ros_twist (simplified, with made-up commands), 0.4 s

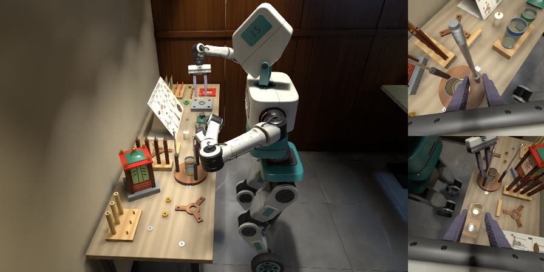R 389 -259 326, -5 50 -87, 100 9 -1, 46. L 392 19 140, 35 -36 -87, -72 -70 0, 34. Base. Camera 278 1254 1060, 6 -83 -56, -100 -5 -3

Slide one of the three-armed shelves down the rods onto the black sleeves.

right_twist: {linear: {x: 0.083, y: 0.054, z: -0.116}, angular: {x: 0.00, y: 0.00, z: -0.72}}
right_gripper: {position: 0.045}
left_twist: {linear: {x: -0.012, y: 0.018, z: 0.212}, angular: {x: 0.00, y: 0.00, z: 0.00}}
left_gripper: {position: 0.034}
cmd_vel: {linear: {x: 0.000, y: 0.000}, angular: {z: 0.000}}
